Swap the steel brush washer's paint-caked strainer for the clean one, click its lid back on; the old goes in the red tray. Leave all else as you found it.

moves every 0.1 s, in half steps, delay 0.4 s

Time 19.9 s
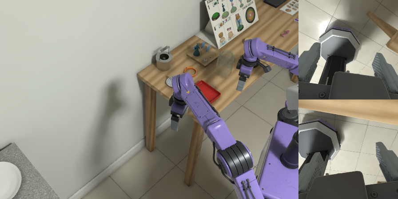C550 R606786516500600500543500590094e681770514 L526774450500600500543500590094e561719374

hold
B503500503
B512500512
B524501525
R493502501 L492504499 B536501539
B547502549
R492500499 B557503557
B564504566
B568504570
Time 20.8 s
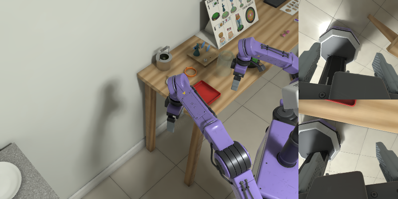C550 R596786518499600500539500592094e673770518 L519773448499600500539500592094e557719373

B570505572
L499500496 B571505573
R500500497 B569505571
B564504565
L502498499 B557503558
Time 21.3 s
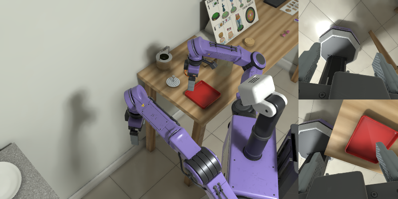C550 R539786516500600500518500598094e619770533 L480774432500600500518500598094e536719368

B549503549
B539502539
R506498500 L504498502 B527501527
B514501513
R510498505 L508496506 B504501503
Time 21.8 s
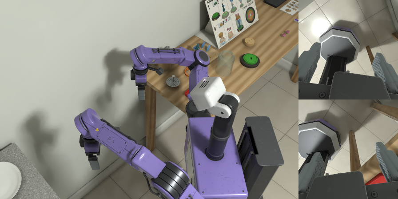C550 R481787501500600500494500600094e553770536 L443774405500600500495500600094e512719356

B501501495
B501501487
B504501480
B505501472
B507501464
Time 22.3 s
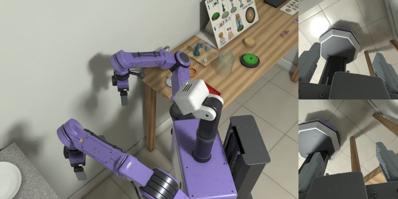C550 R466787495500600500488500599094e530770533 L434774397500600500488500599094e504719350

R501498502 B507500456
R504498502 B509500450
L500500503 B510500444
B511500438
B511500432
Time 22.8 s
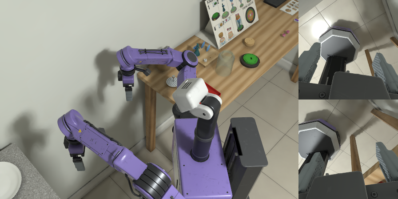C550 R472787503500600500497500600094e539770535 L432774408500600500497500600094e498719354

B512500427
B514500422
B515499417
R500500500 B515499413
B515499409
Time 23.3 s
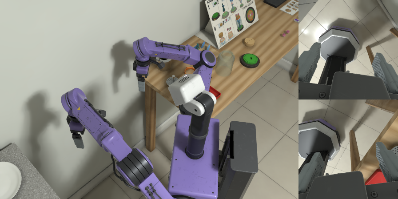C550 R490786518500600500517500599094e560769535 L430774433500600500517500598094e485719367

B516499408
B517499406
R500500500 L500500500 B517499405
B516499403
B516499403
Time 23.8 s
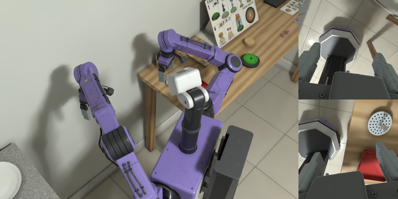C550 R515786531500600500541500591094e590769529 L436774464500600500541500591094e471719388

B517499404
B517499406
B516499407
B515499410
B515499413
